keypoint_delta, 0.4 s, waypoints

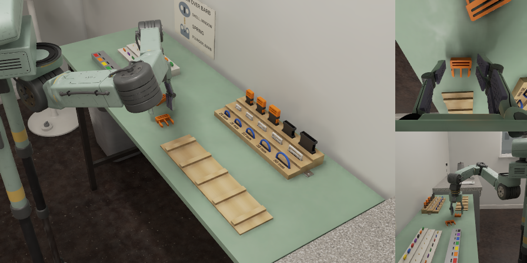R -118 856 1273, 8 98 -16, 89 0 46, 58. Base. Camera 901, 0 60 80, 100 0 0

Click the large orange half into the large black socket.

R500521501498500498498501500 B500500500
